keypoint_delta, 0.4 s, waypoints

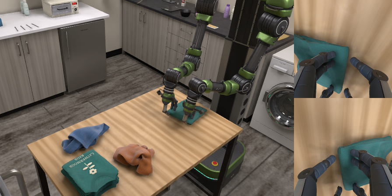R 193 991 1353, 23 96 17, 61 -28 74, 34, tips 0 -26 146, 12 25 147, -12 25 147. L 292 991 1277, 10 96 27, -57 28 -77, 34, tips 0 26 146, 12 -25 147, -12 -25 147. Base. Camera 1851, 3 56 83, 100 -5 0

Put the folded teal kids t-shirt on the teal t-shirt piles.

R502516502497501497503498503t500500500i500500499m500499499 L502516503500499500500499500t500500500i500499500m500500500 B500500500
